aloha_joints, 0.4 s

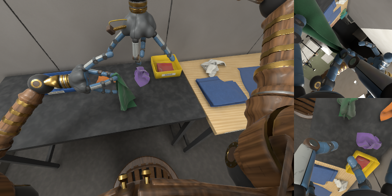R joints 37 112 -76 110 115 -94 99, 565 -61 331, -1 0 -100, 93 -37 -1, 40, tips 0 -30 179, 146 0 157, 0 29 179, -144 0 159. L joints 79 57 -85 131 -61 48 43, 536 82 263, 14 -98 -14, 99 14 0, 0, tips 0 5 181, 116 0 177, 0 -12 183, -115 0 177. Torso joints 264. Base. Head -10 54. Camera 108 -11 648, 58 -10 -81, -17 -99 0
[1.372, 1.000, -1.484, 2.279, -1.067, 0.833, 0.746, 0.00, 0.000, 0.005, 0.181, 0.116, 0.000, 0.177, 0.000, -0.012, 0.183, -0.115, 0.000, 0.177, 0.641, 1.946, -1.327, 1.927, 2.011, -1.648, 1.726, 0.20, 0.000, -0.030, 0.179, 0.146, 0.000, 0.157, 0.000, 0.029, 0.179, -0.144, 0.000, 0.159, 0.264, 0.000, 0.000, 0.000, -0.172, 0.942]

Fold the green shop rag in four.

[1.363, 1.021, -1.474, 2.279, -1.065, 0.836, 0.760, 0.00, 0.000, -0.013, 0.171, 0.115, 0.000, 0.177, 0.000, 0.015, 0.167, -0.115, 0.000, 0.177, 0.658, 1.937, -1.316, 1.934, 2.009, -1.642, 1.715, 0.20, 0.000, -0.030, 0.178, 0.146, 0.000, 0.157, 0.000, 0.029, 0.179, -0.146, 0.000, 0.157, 0.264, 0.000, 0.000, 0.000, -0.172, 0.942]
